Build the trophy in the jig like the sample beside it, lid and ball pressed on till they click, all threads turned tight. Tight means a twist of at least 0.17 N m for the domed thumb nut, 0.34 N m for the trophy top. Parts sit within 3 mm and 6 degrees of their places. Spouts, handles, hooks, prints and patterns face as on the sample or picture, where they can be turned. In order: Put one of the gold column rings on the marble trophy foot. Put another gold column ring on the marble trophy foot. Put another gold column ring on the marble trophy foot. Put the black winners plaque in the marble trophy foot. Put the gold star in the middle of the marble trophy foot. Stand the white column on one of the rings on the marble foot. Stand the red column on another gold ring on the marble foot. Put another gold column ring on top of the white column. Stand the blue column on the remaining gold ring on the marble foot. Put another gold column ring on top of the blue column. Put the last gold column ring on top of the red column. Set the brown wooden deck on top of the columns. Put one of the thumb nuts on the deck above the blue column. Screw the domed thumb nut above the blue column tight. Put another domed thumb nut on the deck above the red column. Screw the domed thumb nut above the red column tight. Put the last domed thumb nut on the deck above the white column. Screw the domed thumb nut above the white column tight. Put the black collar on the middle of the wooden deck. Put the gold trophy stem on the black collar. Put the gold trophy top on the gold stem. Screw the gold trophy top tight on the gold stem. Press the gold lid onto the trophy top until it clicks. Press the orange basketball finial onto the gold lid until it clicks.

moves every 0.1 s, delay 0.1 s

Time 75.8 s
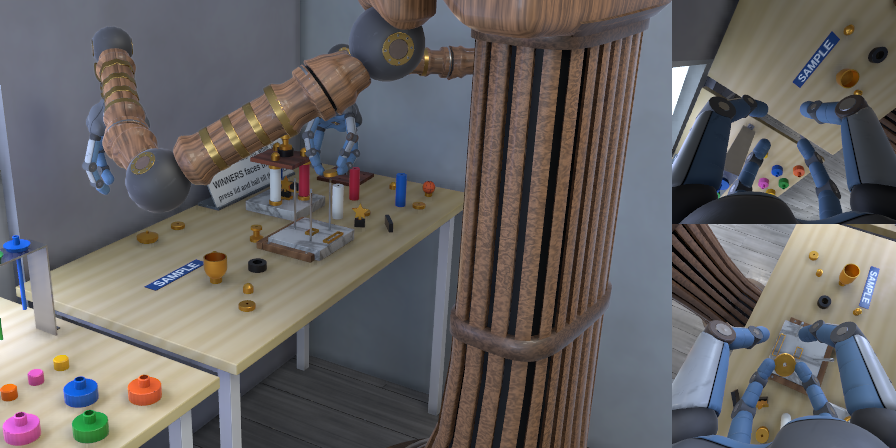C522 R503672762491579439438544566062t500458679i542500679m498540679r468499678e614616813 L393660689500600500563500578069t500545679i544500679m500456679r456500679e432628600

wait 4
R501500500501500501500
R501501500501500503500
R502503501501499504500
R502504502502499505500
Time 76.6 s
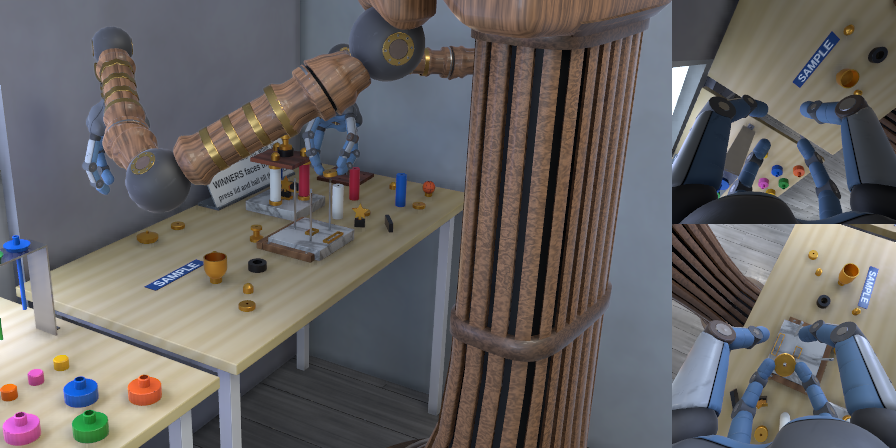C522 R503672762489579440437541566062t500458679i542500679m498540679r468499678e616617812 L393660689500600500563500578069t500545679i544500679m500456679r456500679e432628600

R501504501502499504500
R501505500501499503500
R501505500
R501505499
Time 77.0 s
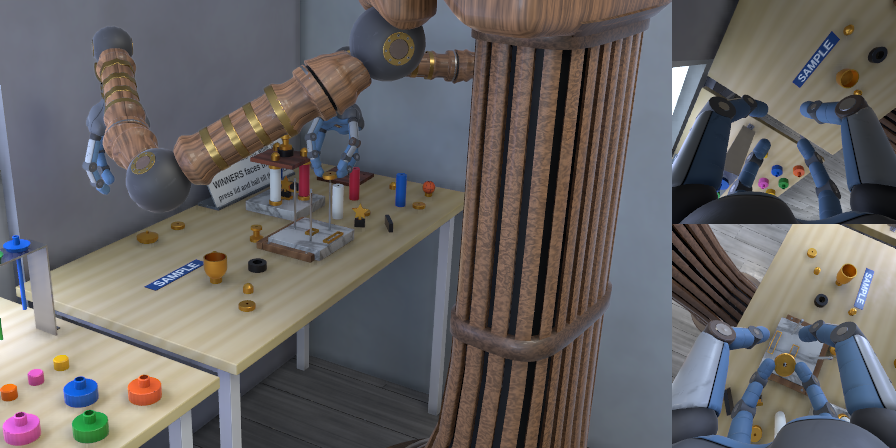C522 R503675763486579441434537565062t500458679i542500679m498540679r468499678e618619811 L394659689500600500563500578069t500545679i544500679m500456679r456500679e432628600

R501504499
hold
hold
hold
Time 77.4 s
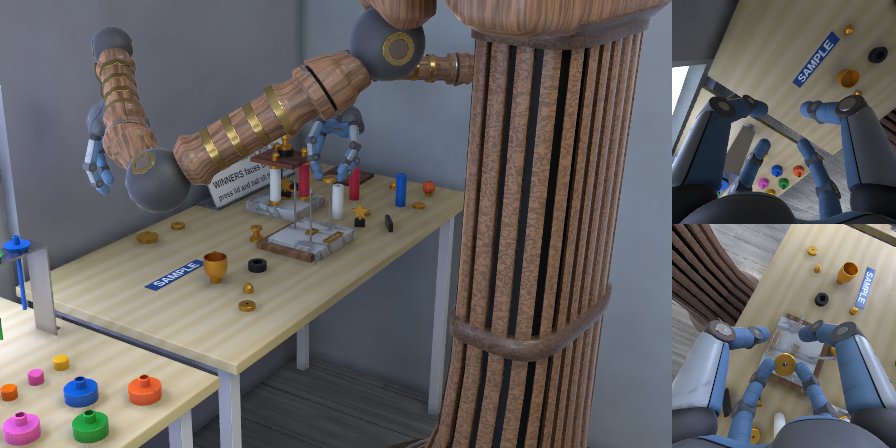C522 R503676763486579441434537565062t500458679i542500679m498540679r467499678e618620811 L393659689500600500563500578069t500545679i544500679m500456679r456500679e432628600

R501503499
R501508499
R501515499
R501522500e497508496
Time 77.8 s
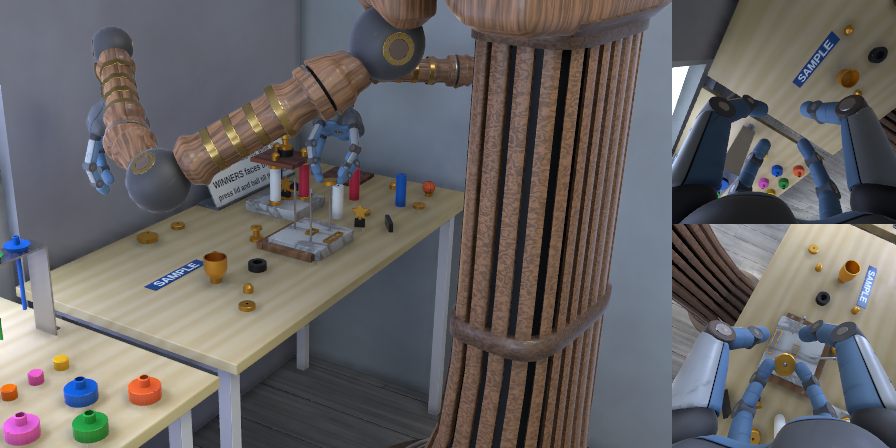C522 R503679763486579441434537565062t500458679i542500679m498540679r467499678e618620810 L393659689500600500563500578069t500545679i544500679m500456679r456500679e432628600

R500531500e496511495
R500537499e496515493
R500539499e495517491
R501538500
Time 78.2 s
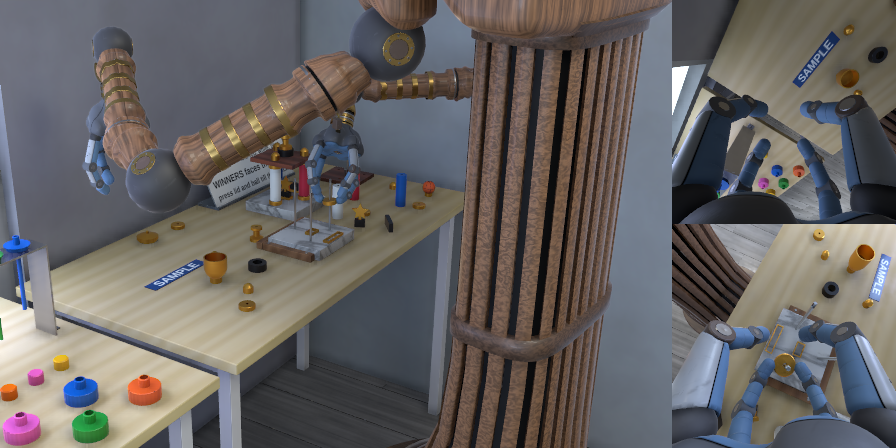C522 R503696763486579441434537565062t500458679i542500679m497540679r467499678e617627807 L393659689500600500563500578069t500545679i544500679m500456679r456500679e432628600

R501532499
R501525499
R501517499
R501510500
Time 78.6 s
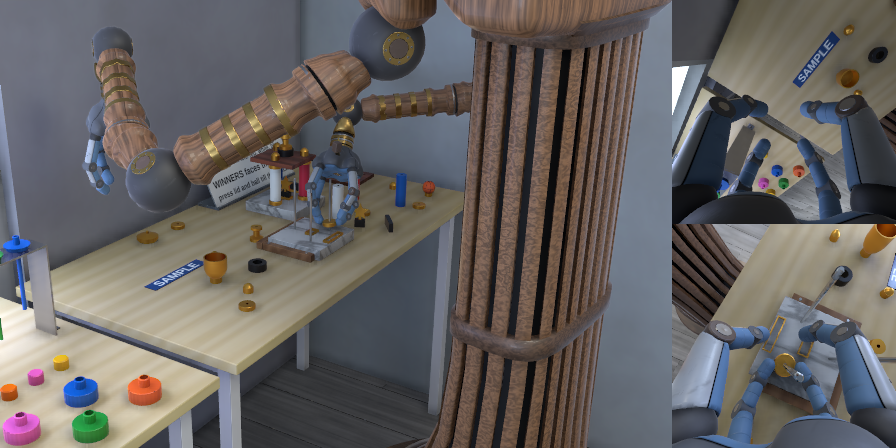C522 R503707763486579441434537565063t500458679i542500679m497541680r468499678e616633803 L393660689500600500563500578069t500545679i544500679m500456679r456500679e432628600

R500504500
hold
hold
Rm500499500r492500499
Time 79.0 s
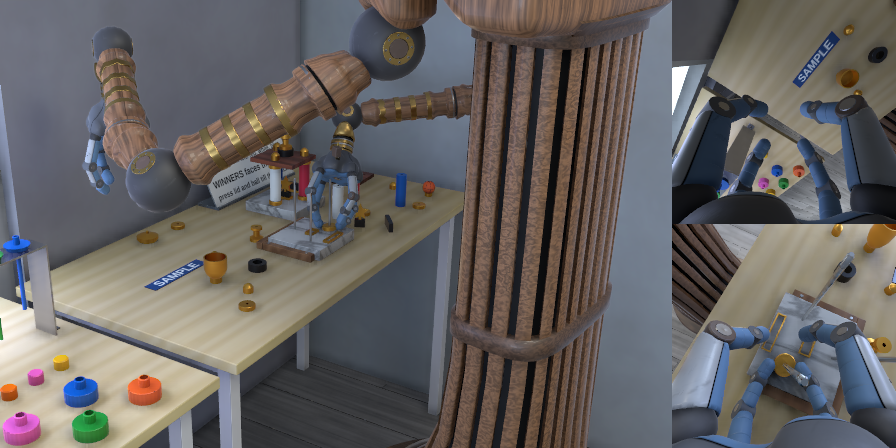C522 R503709763486580441434537565062t500458679i542500679m497540679r468499678e616633803 L394659689500600500563500578069t500545679i544500679m500456679r456500679e432628600

Rm500499500r493500499
Rr493500499
Rm499500500r491500499
Rr495500501
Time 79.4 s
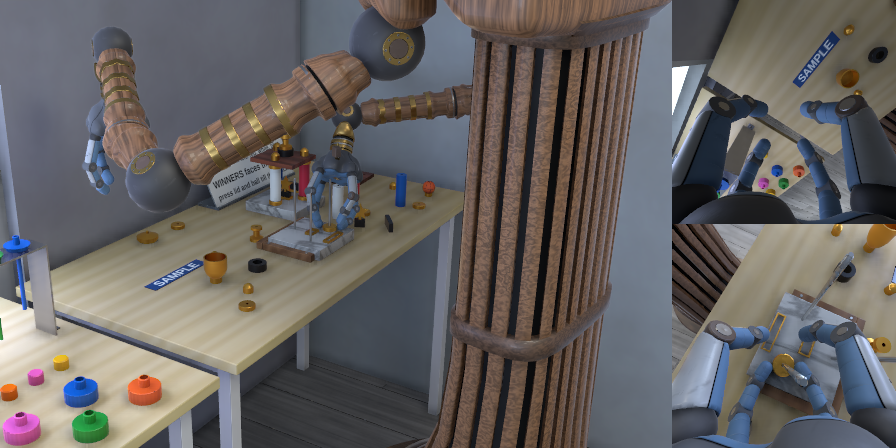C522 R503709763486580441434537565062t500458679i542500679m497540680r459499677e616633803 L393660689500600500563500578069t500545679i544500679m500456679r456500679e432628600

Rr498500501
Rr500500503
R501500499r501500503
Rm501500500
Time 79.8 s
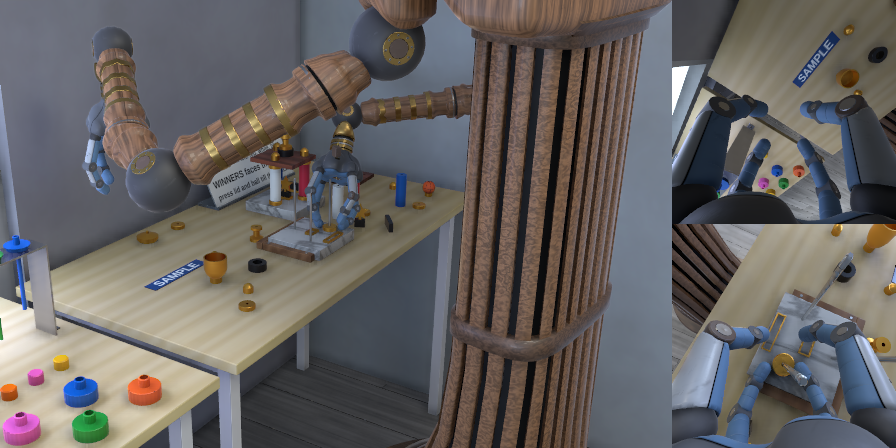C522 R503709763486580441434537566063t500458679i542500679m497541680r459498679e616633803 L393659689500600500563500578069t500545679i544500679m500456679r456500679e432628600

Rr499501501
Rm501500499r497502500
Rr495503499
Rm499500500r493503498
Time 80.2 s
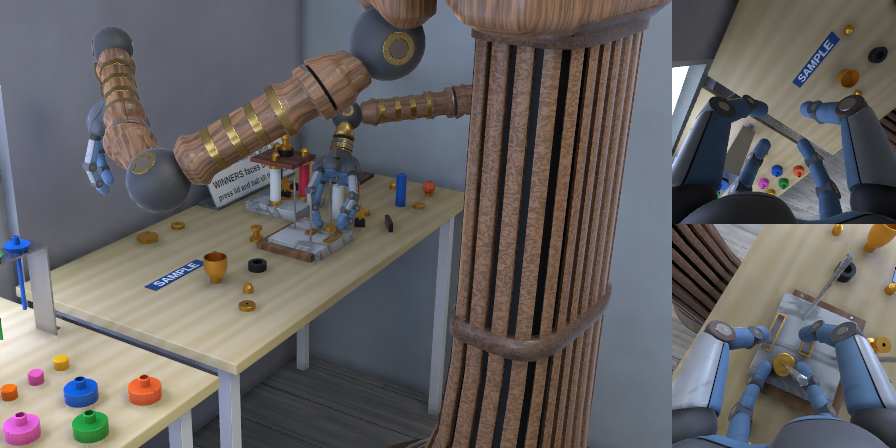C522 R503709763486580441434537565063t500458679i542500679m498541679r459499678e616633803 L393660689500600500563500578069t500545679i544500679m500456679r456500679e432628600

Rr492503498
R501500500r492502500
Rm503501500r501500503
R501495500 L502496497
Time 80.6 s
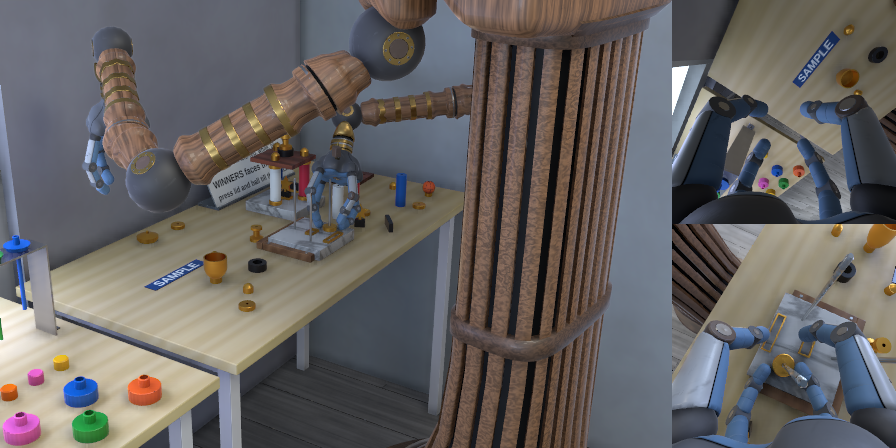C522 R503709763486580441434537566063t500458679i542500679m497541679r456500676e616633803 L393660689500600500563500578069t500545679i544500679m500456679r456500679e432628600

R501488500r502500504 L502492492e497493493
R501475499r502500501e500488508 L504491480e496486478
R501462499r501500500e500482511 L506492466e498480462
R501453499r500500499e500480512 L508495456e501474450
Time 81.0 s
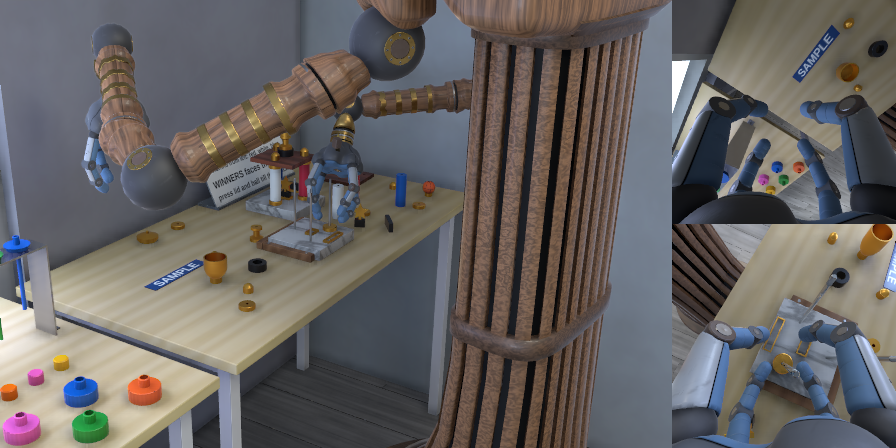C522 R503701763486580441434537566064t500458679i542500679m500542679r458500680e617631805 L395657683499600500563501577069t500545679i544500679m500456679r456500679e432625595

R501449498e498480512 L508498450e504468443
R499450495500498500500e493480512 L508500448e507463441
R496453490499496500500e486480512 L509500449e511458442
R492464481499492499500 L509501449e514454445
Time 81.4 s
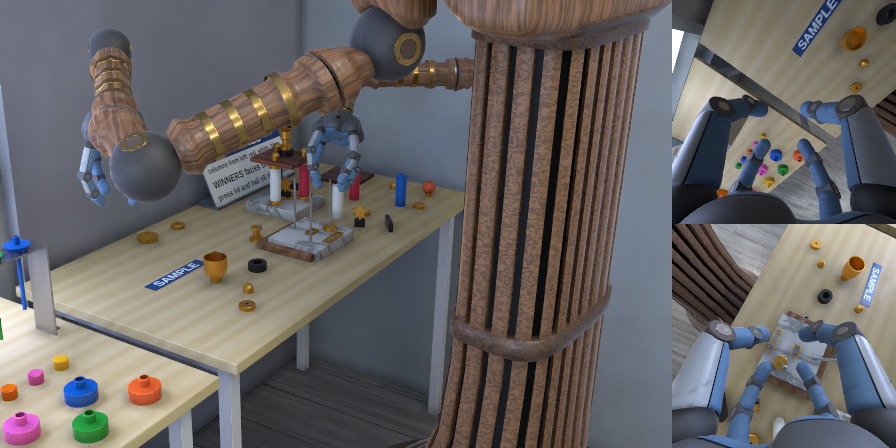C522 R502677761487580441432536564064t500458679i542500679m500542679r458500679e616619811 L399657659499600500563501577069t500545679i544500679m500456679r456500679e436608564

R488476472499487499500 L509501449e519458449
R484488464499484499500 L509501448e525477456
R482495460500482499500 L509501448e530494461
R482499457500482499500 L509501450e532500464
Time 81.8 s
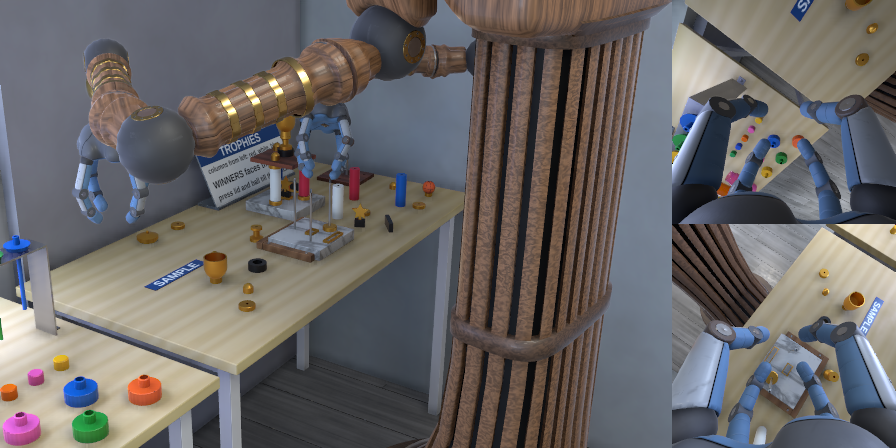C522 R496671747502580440420538547064t500458679i542500679m500542679r458500679e596615813 L402658637499600500563500577069t500545679i544500679m500456679r456500679e447597543

R482500457500482499500 L509500451e533499466
R482500458500482499500 L509500454
R482499459500482499500 L509499459
R482500458500482500500 L507497470
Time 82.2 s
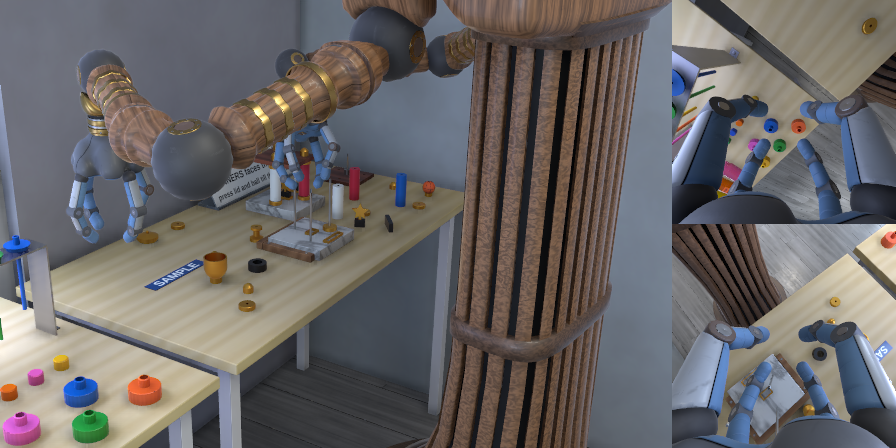C522 R488670728520580443411540523064t500458679i542500679m500542679r458500679e570614809 L406658617499600500563500577069t500545679i544500679m500456679r456500679e462597529

R483500458500482500500e441494478 L504496482
R483500458500482499500 L502497492
R482499458500482499500
R483499457500482500500 L502499500
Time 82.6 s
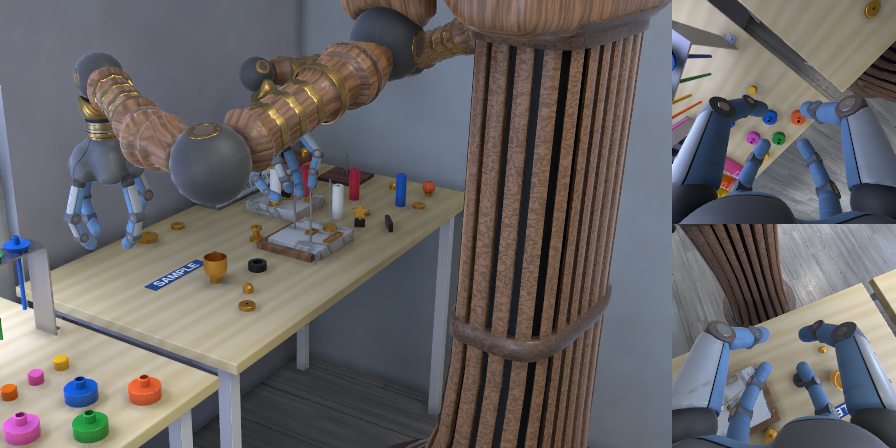C522 R481671709537579451409541498064t500458679i542500679m500542679r458500679e545612797 L407657612500600500563500578069t500545679i544500679m500456679r456500679e466596526

R483499457501482500500e446492461
R483499457501482500500e447489457
R483499458501482500500e450489453
R484500458501482500500e454489450
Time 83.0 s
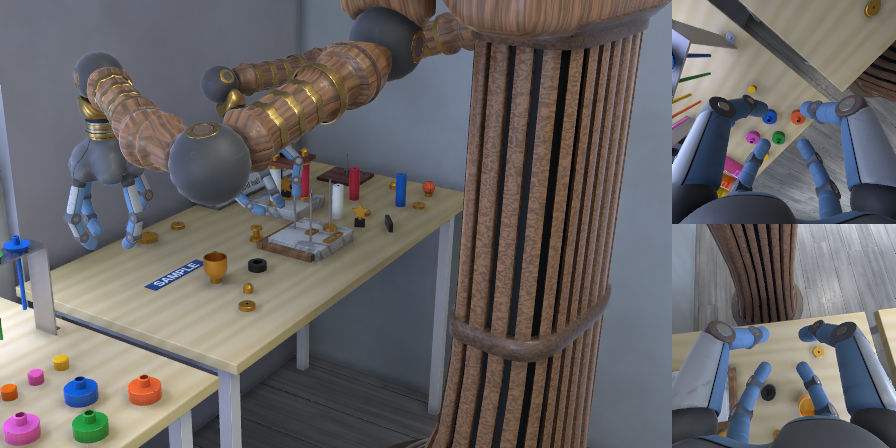C522 R473671691550579464414542473064t500458679i542500679m500542679r458500679e522608778 L407657612500600500563500578069t500545679i544500679m500456679r456500679e466596526

R484500457500483500500e456490445
R484504459500483500500
R486511463501484501500
R490521472501488501500
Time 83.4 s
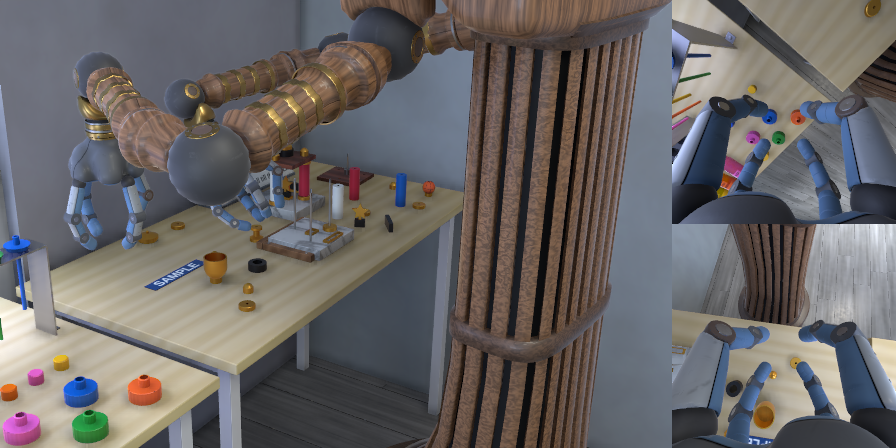C522 R467672675558578477423543454064t500458679i542500679m500542679r458500679e509605760 L407657612500600500563500578069t500545679i544500679m500456679r456500679e466596526

R494530482501493501500
R498535492501497501500e495511475
R500536498500499501500e499512483
R501535500e501514487
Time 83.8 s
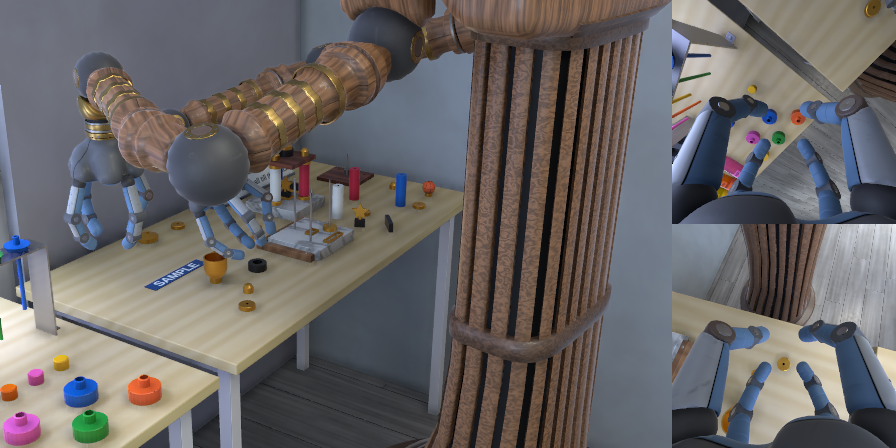C522 R464687668560578484428544446064t500458679i542500679m500542679r458500679e503609742 L407657612500600500563500578069t500545679i544500679m500456679r456500679e466596526

R502535501e502516487
R501534500e502515485
R501533500e502514484
R502527500e501511486
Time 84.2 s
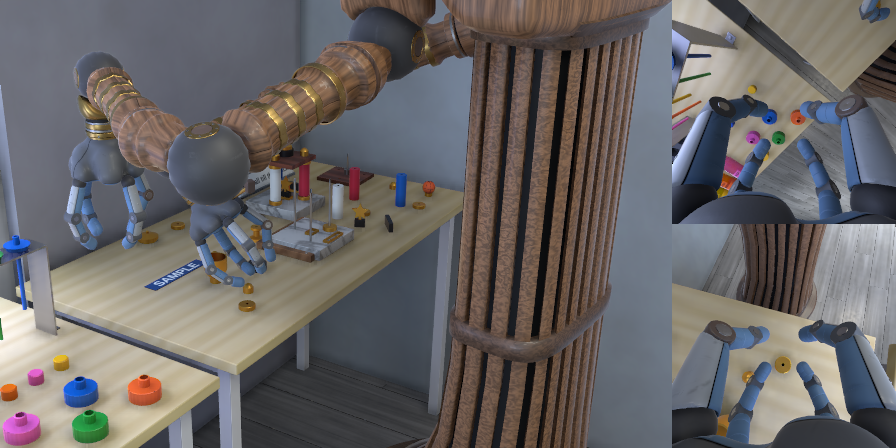C522 R464703668560578484428544446064t500458679i542500679m500542679r458500679e504616737 L407657612500600500563500578069t500545679i544500679m500456679r456500679e466596526

R502519500
R501509501
R501502501
hold
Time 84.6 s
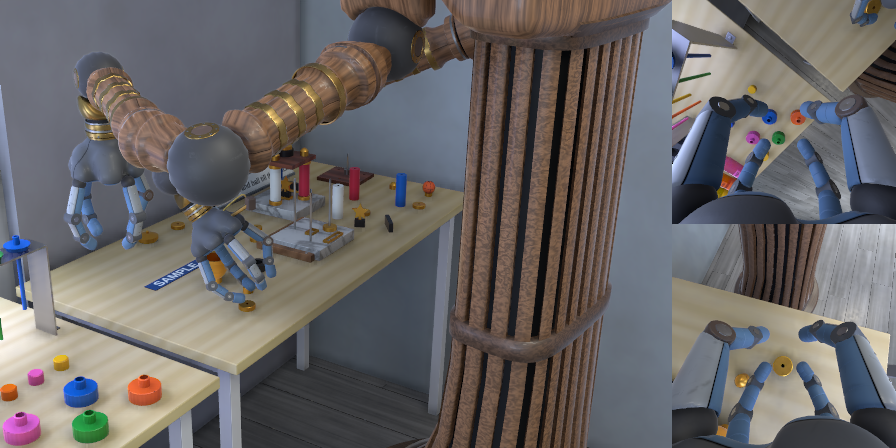C522 R464708668560579484428544446064t500458679i542500679m500542679r458500679e505618735 L407657612500600500563500578069t500545679i544500679m500456679r456500679e466596526

hold
hold
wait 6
R502503501
R502508501
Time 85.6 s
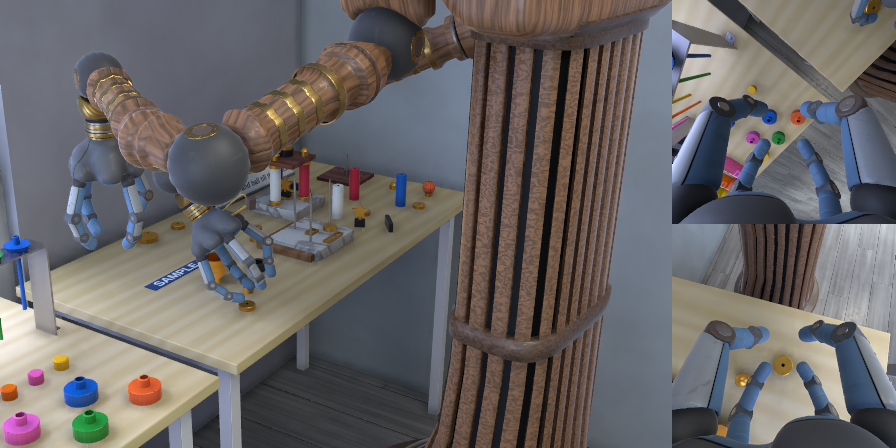C522 R464709669559579484428543446064t500458679i542500679m500542679r458500679e505619735 L407657612500600500563500578069t500545679i544500679m500456679r456500679e466596526

R502512501
R501514501
R501512501
R502508500
